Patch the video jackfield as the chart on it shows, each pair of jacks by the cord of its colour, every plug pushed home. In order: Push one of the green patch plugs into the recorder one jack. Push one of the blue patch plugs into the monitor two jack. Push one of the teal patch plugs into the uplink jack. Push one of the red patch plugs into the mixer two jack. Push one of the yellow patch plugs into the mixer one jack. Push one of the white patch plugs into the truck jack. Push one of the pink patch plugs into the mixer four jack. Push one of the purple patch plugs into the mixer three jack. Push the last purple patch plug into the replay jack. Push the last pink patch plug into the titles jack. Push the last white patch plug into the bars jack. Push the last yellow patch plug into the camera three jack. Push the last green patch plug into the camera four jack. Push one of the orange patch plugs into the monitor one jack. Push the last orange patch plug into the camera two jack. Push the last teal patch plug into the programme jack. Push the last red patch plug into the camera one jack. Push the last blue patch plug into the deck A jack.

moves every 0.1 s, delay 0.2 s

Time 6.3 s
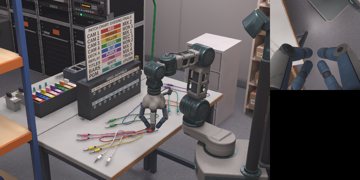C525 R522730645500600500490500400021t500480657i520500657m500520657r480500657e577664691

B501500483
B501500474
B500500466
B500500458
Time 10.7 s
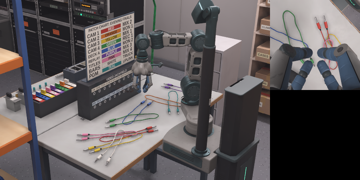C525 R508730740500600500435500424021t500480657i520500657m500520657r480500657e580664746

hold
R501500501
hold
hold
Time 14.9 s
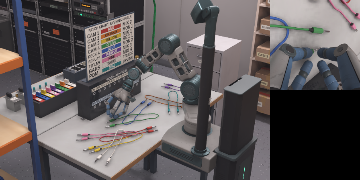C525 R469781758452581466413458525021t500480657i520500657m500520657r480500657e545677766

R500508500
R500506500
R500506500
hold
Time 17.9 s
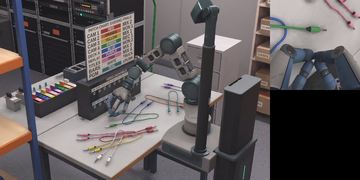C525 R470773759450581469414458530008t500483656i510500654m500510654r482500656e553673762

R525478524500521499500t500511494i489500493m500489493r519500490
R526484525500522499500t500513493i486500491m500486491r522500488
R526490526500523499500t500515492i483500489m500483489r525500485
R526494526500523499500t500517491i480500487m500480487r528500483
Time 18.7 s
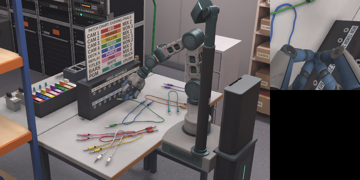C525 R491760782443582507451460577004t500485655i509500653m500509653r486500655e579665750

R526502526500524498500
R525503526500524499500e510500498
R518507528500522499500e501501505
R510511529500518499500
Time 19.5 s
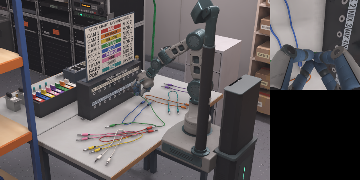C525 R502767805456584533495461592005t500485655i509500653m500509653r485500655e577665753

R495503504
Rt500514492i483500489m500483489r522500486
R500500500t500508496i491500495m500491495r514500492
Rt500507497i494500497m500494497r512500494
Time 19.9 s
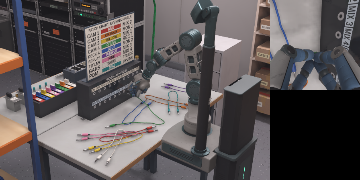C525 R499769807456584533495461592005t500485655i509500653m500509653r485500655e573666755

R499500500500501500500i493500496m500493496
R497498502500504500500
R495496504500506500500
R493496506500504499500
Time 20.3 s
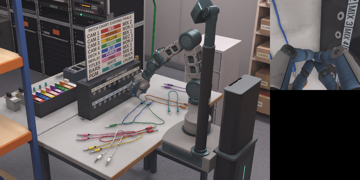C525 R499769807457583534497461592006t500484656i510500654m500510654r485500656e572666755

R493498507
R493500506
R493500505
R494500504
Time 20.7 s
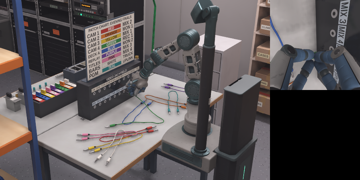C525 R496768810459584535500461592006t500484656i510500654m500510654r485500656e569667756

R495500504
R496500503
R496500502
R497500502
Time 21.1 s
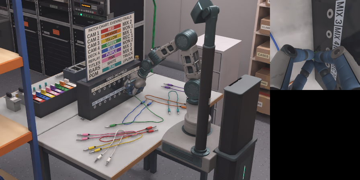C525 R494768812459584535500461592006t500484656i510500654m500510654r485500656e567667757

R497500502
hold
hold
hold
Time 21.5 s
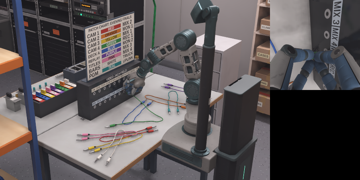C525 R492768812459584535500461592006t500484656i510500654m500510654r485500656e566668758

hold
R499500501
R498500502
R496500503500500501500
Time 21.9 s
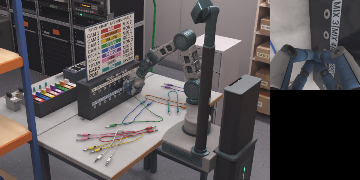C525 R492768813459584535500461592006t500484656i510500654m500510654r485500656e566668758

R496500503501500501500
R495499504502500502500t500508496i491500495m500491495r514500493
R494499505502500503500t500511494i487500492m500487492r517500490
R494499505503500504500t500513493i484500490m500484490r520500488
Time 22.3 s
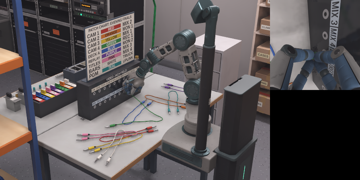C525 R492768813458583536501461592006t500484656i510500654m500510654r485500656e565668759

R494499505504500505500t500515491i481500487m500481487r523500485
R493499506504500505500t500517490i479500485m500479485r526500482
R492499507504500505500t500519488i476500482m500476482r529500479
R490499507r529500480
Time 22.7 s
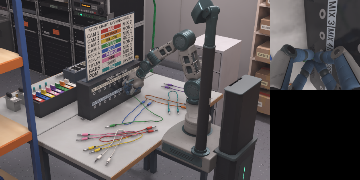C525 R490768814454580539502458591006t500484656i509500653m500509653r485500656e565668759

R489499508501500502500m500477483
R488499508500500501500
R488499509500500500500
R488499509
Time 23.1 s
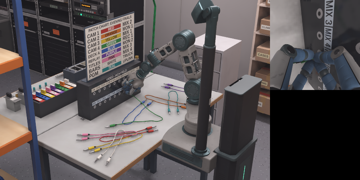C525 R489768815453579539503457590005t500484655i509500653m500509653r486500655e564669760

R489499507501500501500
R491500506
hold
hold
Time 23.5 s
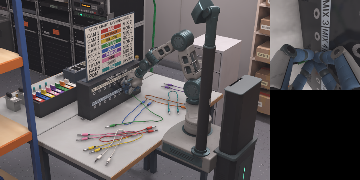C525 R488768817455580538503458591005t500484655i509500653m500509653r486500655e562669760

hold
hold
R493501504502500502500
R493501505504500504500
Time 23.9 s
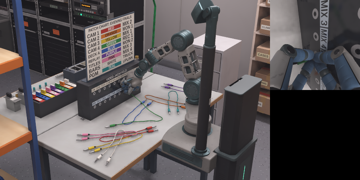C525 R488768817454580539503458591005t500484655i509500653m500509653r486500655e562669760

R493501505505500507500
R492501506505500507500
R491500506504500506500
R490501507504500505500
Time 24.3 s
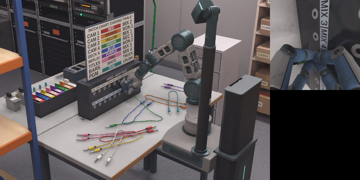C525 R488768817450576542505454589005t500484655i509500653m500509653r486500655e563669760

hold
hold
R491501506t500519489i477500484
R495501502t500516491i481500487m500480486r525500483
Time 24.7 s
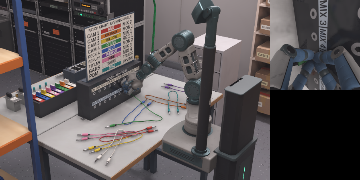C525 R487767817448574544506453588005t500484655i508500653m500509653r486500655e563669760

R499499499t500507497i495500496m500494496r512500493
R500495498t500496501i509500503m500509503r497500500
R501489498t500493502i514500504m500513504r492500502
R505483495t500492502m500512504r491500502
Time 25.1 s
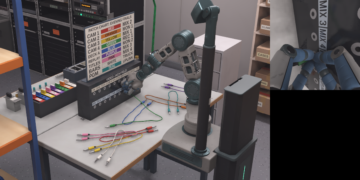C525 R488767817447573544507452587007t500484655i509500653m500510653r485500655e564669759

R510478492t500495502i511500504m500510503
R519477485t500499501i509500503m500507502r497500501
R526476479i503500501m500502501
R526471482499499499500i500500501
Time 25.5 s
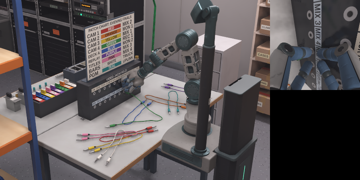C525 R491760814447572545507451587026t500477657i522500657m500522657r477500657e573666753

R522468487499498498500i498500500
R520478490498498497500
R520490490497498496500
R516497492498498497500
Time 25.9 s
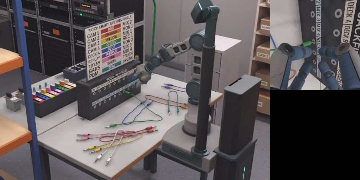C525 R501748807447573543505452588026t500477658i523500658m500523658r477500657e589664745

R512499495499498498500
R506500497
R502500499499500499500
hold
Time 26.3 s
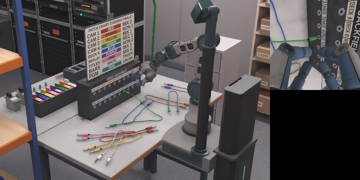C525 R507746804449576540501454589026t500477658i523500658m500523658r477500657e595664742

hold
R496503502
R492507505501500501500
R486512509
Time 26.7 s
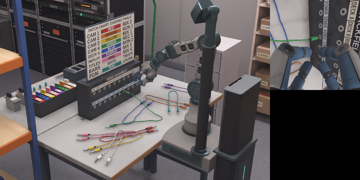C525 R507747804449577540501455589026t500477658i523500658m500523658r477500657e594664743

R482516511502500502500
R477520514502500503500
R475522516502500503500
R477522514502500503500
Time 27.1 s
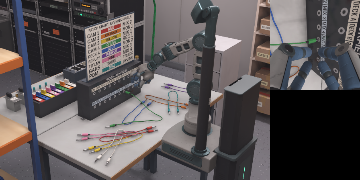C525 R501752807448575541502453588026t500477658i523500658m500523658r477500657e583664748

R483519511502500502500
R491515506
R497512502
R500512500
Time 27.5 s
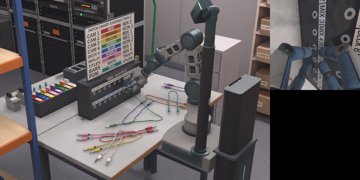C525 R492761813446572542503451587026t500477658i522500658m500523658r477500657e572666755

R500513499
R500512500
R500509500
R500506500
